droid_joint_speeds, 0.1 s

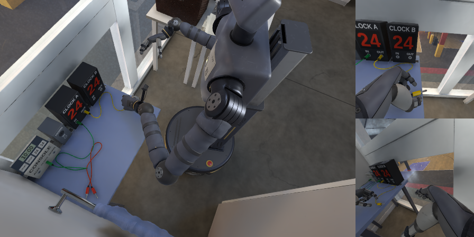R joints -16 19 23 106 79 -67 0, 416 -269 91, 5 81 -58, 100 -7 0, 96, tips 15 -12 123, 21 106 124, 4 106 125, -13 107 122, -28 104 102. L joints 32 39 -72 108 8 -39 98, 466 11 51, 2 -64 -77, -100 -3 0, 16, tips 15 -26 124, 15 -69 126, 6 -43 74, -10 -40 66, -21 -39 59. Torso joints 633. Base. Camera 232 559 1052, -2 -42 -91, -99 -14 9

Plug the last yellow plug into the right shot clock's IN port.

[0.00, 0.00, 0.00, -0.01, 0.00, 0.00, -0.02, 0.00, 0.000, 0.000, 0.000, 0.000, 0.000, 0.000, 0.000, 0.000, 0.000, 0.000, 0.000, 0.000, 0.000, 0.000, 0.000, 0.05, -0.08, -0.16, -0.31, -0.15, 0.23, 0.16, 0.84, 0.000, 0.000, 0.000, 0.000, 0.000, 0.000, 0.000, 0.000, 0.000, 0.000, 0.000, 0.000, 0.000, 0.000, 0.000, 0.005, 0.000, 0.000, 0.00]
